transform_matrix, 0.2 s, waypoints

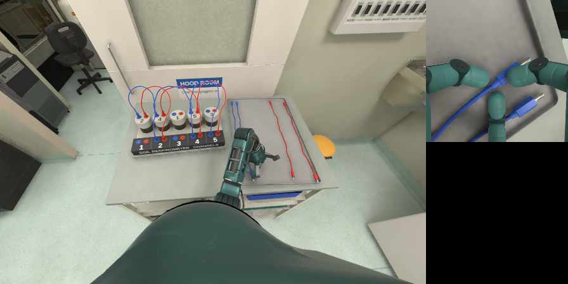R 391 -241 867, -37 1 -93, -43 89 18, 22, tips 0 -18 137, 18 10 136, -16 9 137. Base. Head -8 54. Camera 101 -10 1571, 58 -8 -81, -14 -99 0
matrix: -0.824 -0.426 -0.375 0.391 -0.464 0.886 0.014 -0.241 0.326 0.185 -0.927 0.867; gripper: 0.022; thumb: 0.000 -0.018 0.137; index: 0.018 0.010 0.136; middle: -0.016 0.009 0.137
base: 0.000 0.000 0.000
head: -0.144 0.950

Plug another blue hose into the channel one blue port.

matrix: -0.825 -0.424 -0.375 0.390 -0.463 0.886 0.016 -0.241 0.325 0.187 -0.927 0.860; gripper: 0.014; thumb: 0.000 -0.013 0.137; index: 0.014 0.008 0.137; middle: -0.013 0.007 0.137
